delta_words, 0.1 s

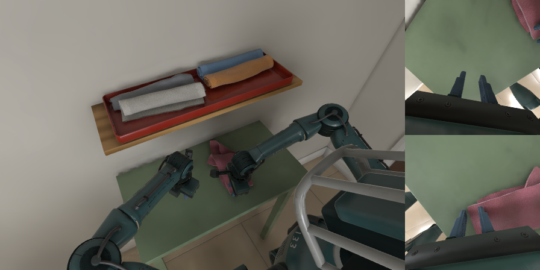R 107 814 448, -6 99 11, -25 -12 96, 27. L -82 744 396, -6 99 12, 87 12 -47, 31. Base. Camera 836, -1 75 67, 100 1 0

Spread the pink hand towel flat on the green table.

R down 4 tipaway 0 close 5 L right 0
